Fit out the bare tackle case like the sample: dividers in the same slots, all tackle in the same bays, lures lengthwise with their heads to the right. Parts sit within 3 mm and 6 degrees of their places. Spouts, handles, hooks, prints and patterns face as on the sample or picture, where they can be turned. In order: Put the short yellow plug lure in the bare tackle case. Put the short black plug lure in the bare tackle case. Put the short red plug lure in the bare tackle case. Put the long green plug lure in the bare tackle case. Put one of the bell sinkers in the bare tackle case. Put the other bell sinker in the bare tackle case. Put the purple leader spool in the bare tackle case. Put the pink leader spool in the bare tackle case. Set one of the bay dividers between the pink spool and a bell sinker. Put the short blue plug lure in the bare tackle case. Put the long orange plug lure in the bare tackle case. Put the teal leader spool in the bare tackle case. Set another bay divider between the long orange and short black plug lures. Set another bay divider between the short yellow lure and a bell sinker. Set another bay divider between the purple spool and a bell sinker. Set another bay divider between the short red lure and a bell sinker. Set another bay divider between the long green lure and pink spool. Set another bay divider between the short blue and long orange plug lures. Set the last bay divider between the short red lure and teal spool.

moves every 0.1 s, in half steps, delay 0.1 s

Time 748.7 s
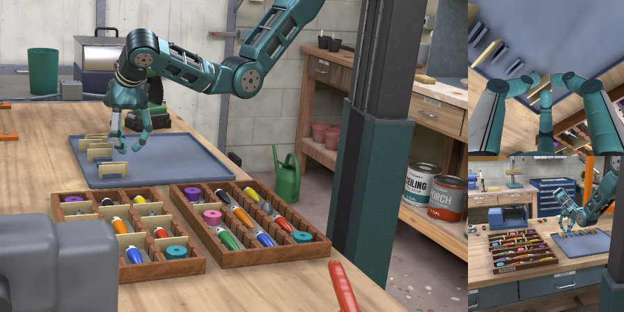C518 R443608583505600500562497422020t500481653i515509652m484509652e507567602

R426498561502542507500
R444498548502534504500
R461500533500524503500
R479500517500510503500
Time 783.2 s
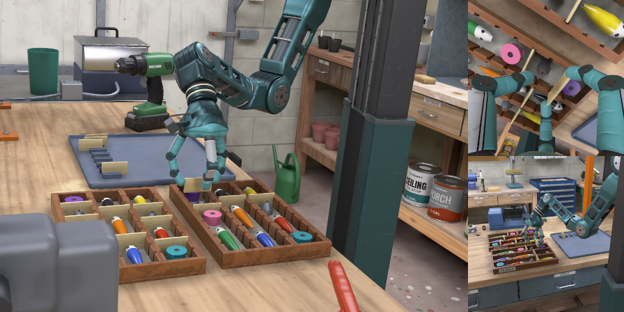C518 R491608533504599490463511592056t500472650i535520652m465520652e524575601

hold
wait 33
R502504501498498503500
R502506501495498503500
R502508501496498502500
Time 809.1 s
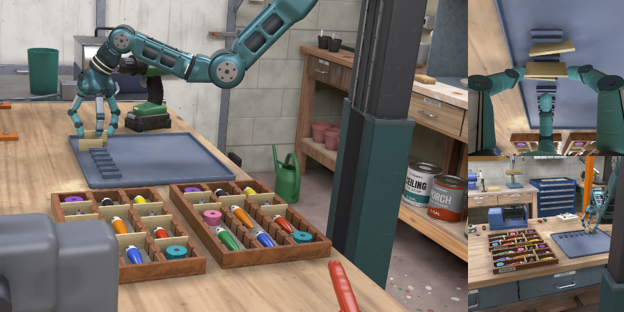C518 R420610616506599484599491487051t500460653i535520652m481511648e498567628

R527468463
R546482439
R561492416
R570498402
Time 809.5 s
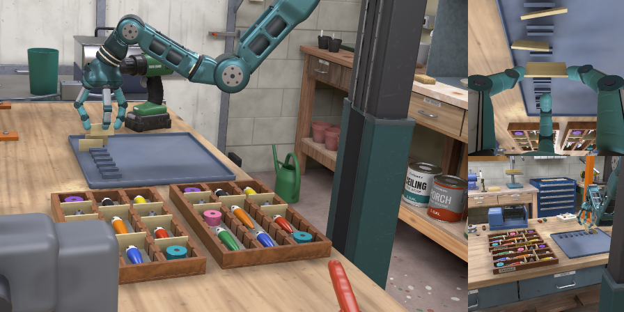C518 R426604609506599484599492486051t500460653i535520652m481511648e501569624

R573500397
R575500399
R575500399
R573500397
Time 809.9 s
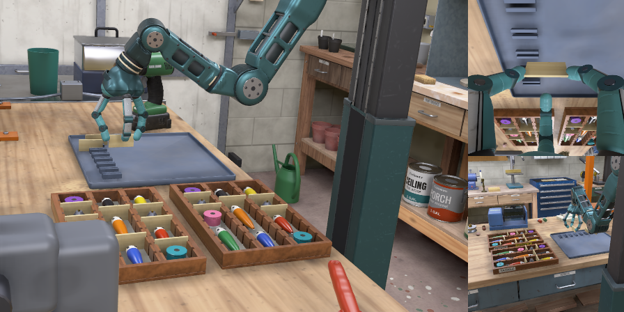C518 R442604587506599484599492486051t500460653i535520652m481511648e511574616

R575500396
R575500396
R573500397
R573500397
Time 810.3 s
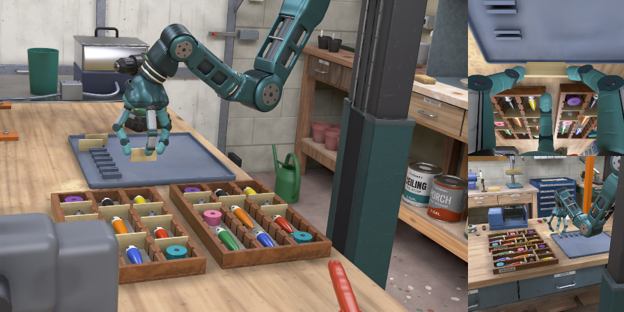C518 R458604564506599484599492486051t500460653i535520652m481511648e519575607

R576498397
R576500397
R573500397
R573500397
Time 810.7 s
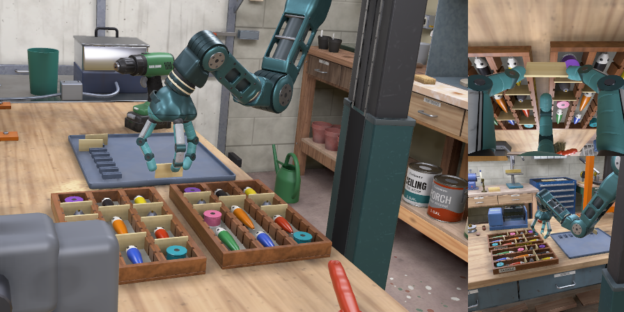C518 R477604538506599484599492486051t500460653i535520652m481511648e525573596

R575498396
R574500400
R569502407
R561506416
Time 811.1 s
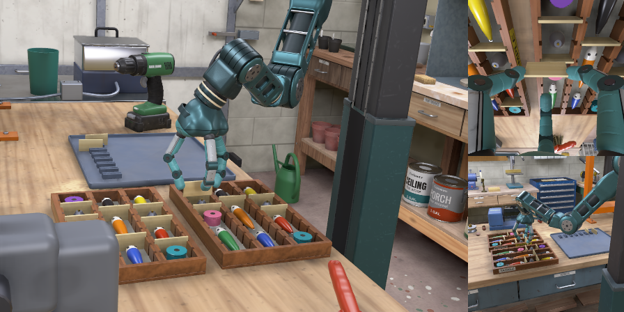C518 R491604518506599484599492486051t500460653i535520652m481511648e530566582

R546514439
R527520463
R511514483
Rt500516496i482489495
